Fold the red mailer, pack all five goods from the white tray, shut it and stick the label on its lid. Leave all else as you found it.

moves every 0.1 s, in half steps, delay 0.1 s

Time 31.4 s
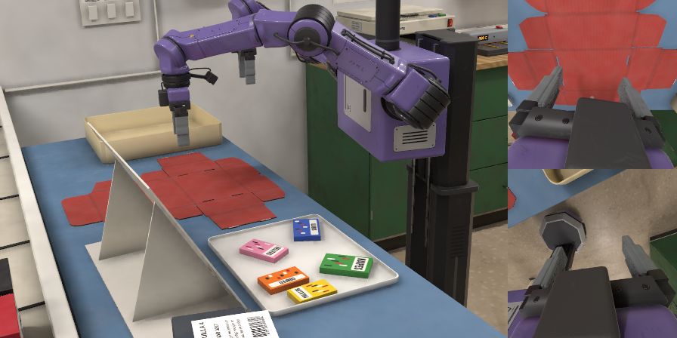C519 R492604742500600500479500598094e548589792 L454615631500600500479500598094e532548605

R504500503 B500500508
L500498504
R502500504 L502500504
hold
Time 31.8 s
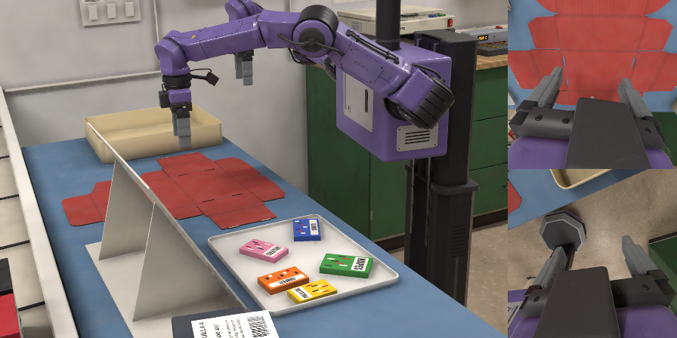C519 R491604740500600500477500597094e544590790 L454614628500600500477500597094e534549603

hold
hold
R471510467500498500488 L506506480500498500488
R440522434500496500476 L510512460500496500476
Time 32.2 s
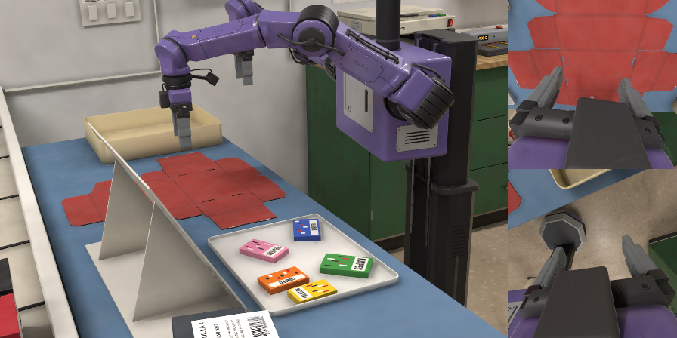C519 R490604740500600500477500597091e544590790 L454615628500600500477500597093e534548603

R416530412501494502500 L511518444500494500500
R411532405501492502489 L510520438500494500489
R413532406499492503500e421438445 L512518441500494500500
R415532410499494503488e420454439 L514516445499494498488
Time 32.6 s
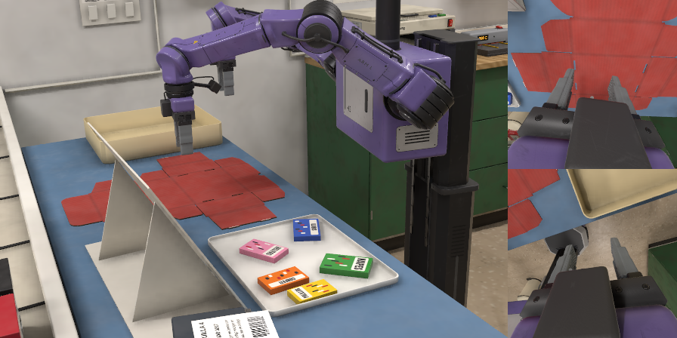C519 R475609724501600501473499596059e533576784 L456618618500600500473500596059e536546598

R418534411499494503500e417466429 L514518447499494498500
R415532410499494503488 L511518444499492498488
R416532407499494503500 L510518442498492501500
R416532407497494504489 L513516443498494501489
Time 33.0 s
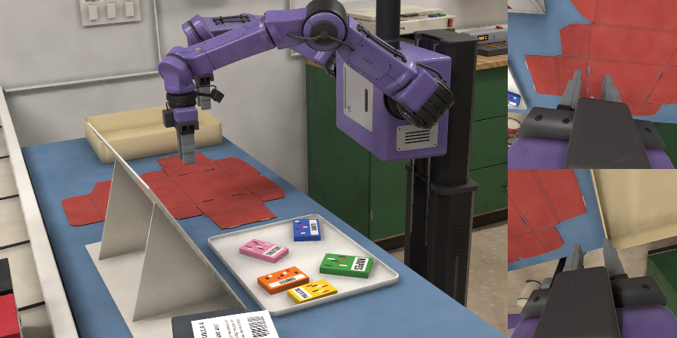C519 R459616708501600502469499595035e517568770 L459621607501600500469501595035e538544593

R417532409497492504500e429502403 L514516445500494500500
R415532410499492503488e436512398 L514516445499494498488
R415532410499494503500e441518391 L512518446499494498500
R416532407499494503488e449522383 L511518444499494498488
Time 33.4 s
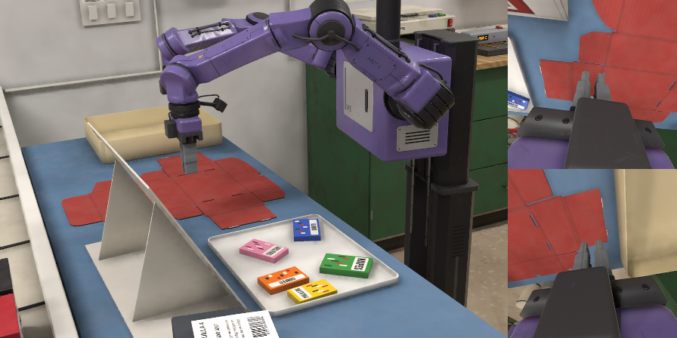C519 R443622690501600502465499594012e503567752 L461624596501600499465501594012e540543588

R416532407499494503500e457530372 L513518443500494500500
R421530414499494503500e468538367 L513516447498494501500
R447522441 L510510466
L504504485
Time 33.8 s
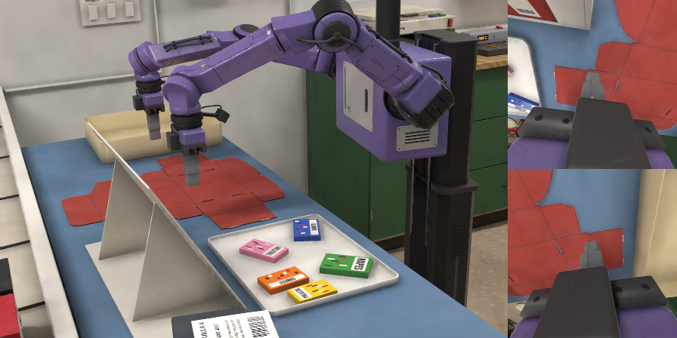C519 R428627674501600502461499592000e495572727 L463628586500600499461501592000e541543583

hold
hold
hold
hold
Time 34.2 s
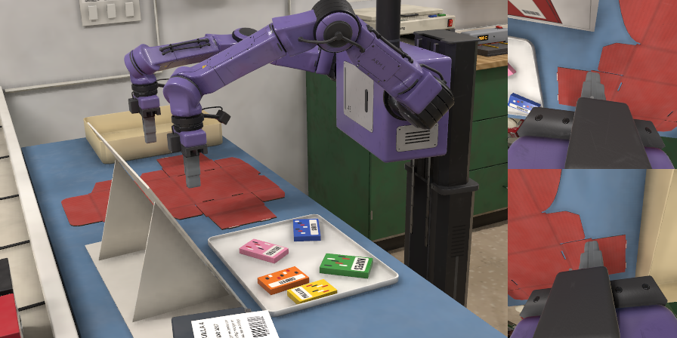C519 R427628673500600501461499592000e494574722 L464628586500600498461502592000e542543582

R498500496
R500500496 L501500497
hold
R501500497
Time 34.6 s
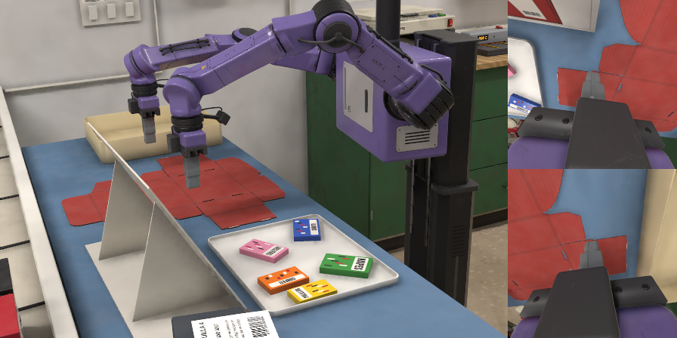C519 R426628672500600501461499592000e494574721 L464628585500600498461502592000e542543582

L499500498
hold
hold
R499534503 L500534500
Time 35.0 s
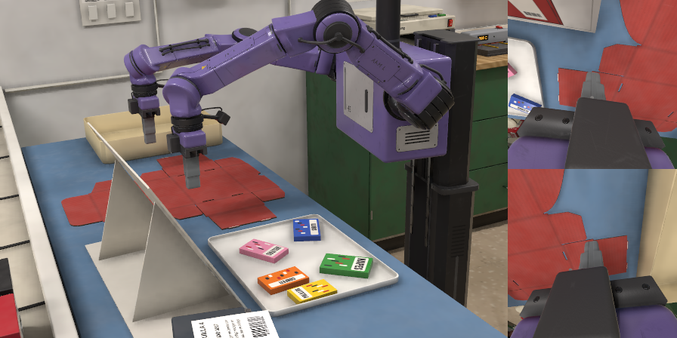C519 R426628672500600501461499592000e494574721 L464628585500600498461502592000e542543582

R499568503501498502500 L501568502500498500500
R498592501 L501592502
R496590500e493544503 L497590499
R498572501e495538503 L499570498
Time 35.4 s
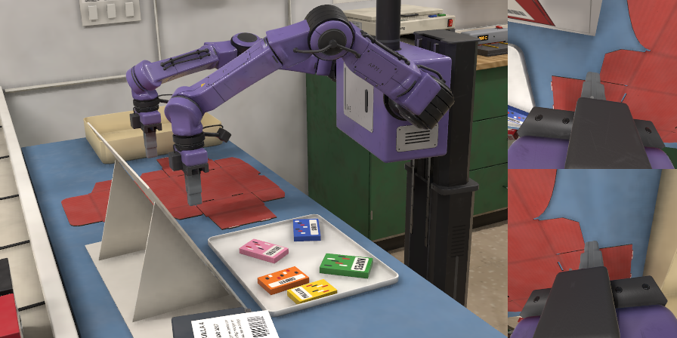C519 R426638672499600502460498592000e493578722 L464639585501600498460502592000e538547582

R502546499 L500546500500500500500
R504520494 L499520507
R506506488 L497506512
R507506486 L495506518
